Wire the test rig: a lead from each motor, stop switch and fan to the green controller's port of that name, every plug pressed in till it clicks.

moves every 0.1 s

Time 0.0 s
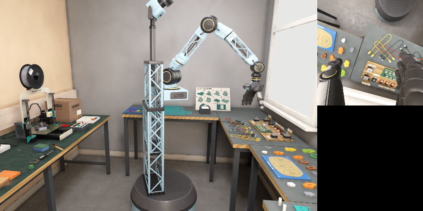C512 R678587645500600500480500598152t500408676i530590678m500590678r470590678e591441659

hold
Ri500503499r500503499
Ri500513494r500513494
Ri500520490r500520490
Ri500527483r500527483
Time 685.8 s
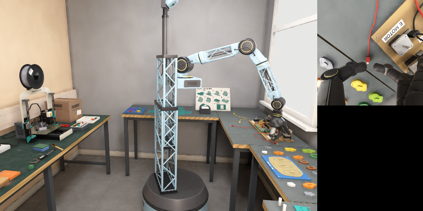C512 R720651634508599506583490555016t500479658i530625657m500518660r470625657e662482657

R499525499500506500500
R500517499
R500509500
hold
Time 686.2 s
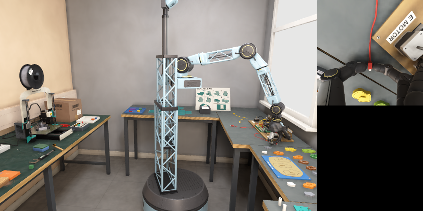C512 R720659633508600505586490551016t500479657i530625657m500518660r470625657e664489656

hold
Rt500501500m500499500
Rt500505500m500495500
R500500500
Rm500495500
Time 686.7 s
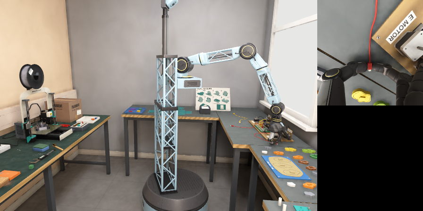C512 R720660633509600505586490551009t500483657i530625657m500515660r470625657e664489656

Rt500498501m500499500
Rt500501499i500498502m500496497r500498502
Rt500504497i500494505m500491495r500494505
Rt500507496i500493506m500489494r500493506
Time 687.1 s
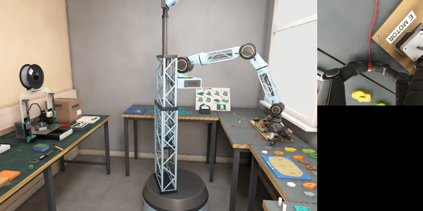C512 R720660633509599505585490551007t500483657i530622659m500513659r470623659e664489656

Ri500492506r500492506
Rt500507497i500492506m500490496r500492506
Ri500492506r500492506
Rt500507497i500492505m500489495r500492505
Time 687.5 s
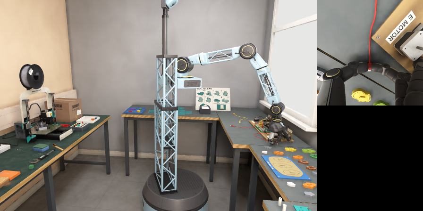C512 R720659633509599505585490551005t500484657i530616664m500512659r470613666e664489656

Rt500508496i500492505r500492505
R499497500i500492505r500492505
R499493500i500492505r500492505
R499485500i500492505r500493504
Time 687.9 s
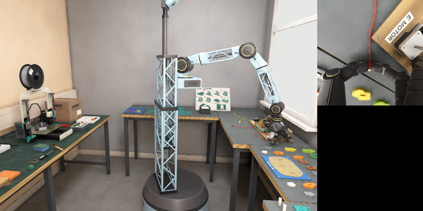C512 R720658633509599506586489551005t500484657i530609668m500512659r470603673e663488656

R500479501i500492505
R500484500i500492504r500497501
R500494500i500492504r500498501
Ri500493504r500498501
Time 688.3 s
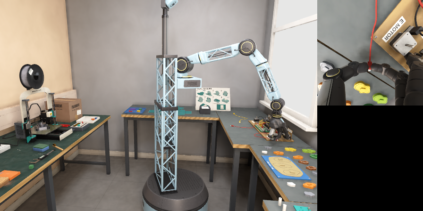C512 R720652633509599505585490551005t500484657i530600673m500512659r470598675e662483657

Rr500497501
hold
R499498501
R495486503501501500500
